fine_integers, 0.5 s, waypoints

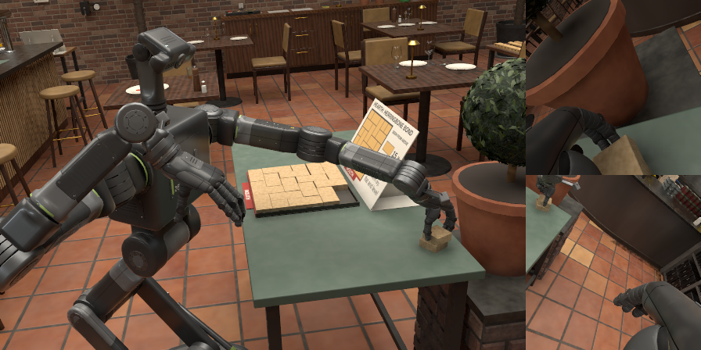R 332 -291 349, 0 0 -100, 94 35 0, 96, tips 15 -12 123, 21 106 124, 4 106 125, -13 107 122, -28 104 102. L 706 293 48, 0 0 -100, -61 -80 0, 53, tips 15 -11 125, 24 -80 125, 6 -79 126, -10 -40 66, -22 -39 59. Base. Camera 784 -969 783, -40 82 -41, 91 41 -7
33169,-29072,34888,-17944,-25773,-76,9600,1494,-1204,12306,2111,10566,12424,395,10634,12532,-1255,10669,12162,-2815,10436,10223,70645,29253,4752,-29740,10035,-56,5339,1493,-1118,12485,2393,-7972,12533,622,-7942,12601,-988,-4038,6579,-2161,-3949,5941,0,0,0

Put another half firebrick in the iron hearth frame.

33201,-29074,34876,-17948,-25778,-77,9600,1492,-1200,12307,2112,10562,12425,393,10631,12533,-1256,10666,12164,-2816,10434,10224,70480,29267,5068,-29701,10171,-26,3588,1692,-4374,11749,2273,-6228,12214,631,-6347,12113,-984,-4035,6067,-2088,-3954,5486,3,-4,3
